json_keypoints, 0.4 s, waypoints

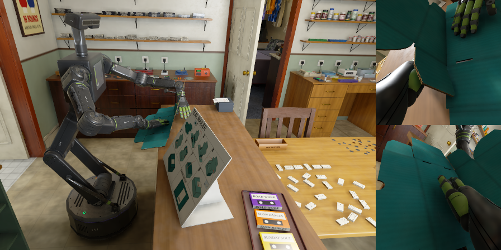R 434 -122 842, 24 25 -94, 59 73 35, 30, tips 56 104 74, 27 142 96, 6 156 99, -16 146 94, -39 123 86. L 598 52 878, 1 -13 -99, -16 98 -13, 28, tips 48 -105 76, 27 -144 96, 4 -153 102, -17 -144 98, -39 -120 89. Base. Camera 504 -1401 1538, 9 89 -44, 100 -8 3
{"right": {"points": [405.2, -152.2, 954.3, 419.7, -140.5, 833.1, 449.1, -104.1, 850.4], "thumb": [55.7, 104.2, 74.0], "index": [26.7, 142.0, 96.2], "middle": [6.4, 156.0, 99.0], "ring": [-15.9, 146.5, 93.6], "little": [-38.8, 122.9, 85.5]}, "left": {"points": [597.3, 66.9, 997.4, 594.4, 75.4, 875.3, 602.0, 28.1, 881.4], "thumb": [48.2, -105.2, 76.2], "index": [27.1, -143.9, 96.0], "middle": [4.4, -153.1, 102.0], "ring": [-17.3, -144.3, 97.9], "little": [-39.4, -119.8, 89.1]}, "base": [0.0, 0.0, 0.000]}

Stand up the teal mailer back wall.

{"right": {"points": [412.4, -148.7, 945.5, 423.5, -136.6, 825.4, 445.0, -111.0, 835.0], "index": [26.6, 141.5, 96.8], "middle": [2.4, 146.5, 109.6], "ring": [-18.9, 141.5, 100.6], "little": [-40.8, 123.6, 83.9]}, "left": {"points": [560.3, 57.5, 1011.8, 555.5, 75.7, 890.6, 564.6, 26.3, 893.3], "thumb": [61.1, -102.9, 72.3], "index": [27.1, -143.6, 97.0], "middle": [4.4, -152.7, 102.0], "ring": [-17.3, -144.4, 97.8], "little": [-39.4, -122.8, 85.1]}, "base": [0.0, -0.5, 0.001]}
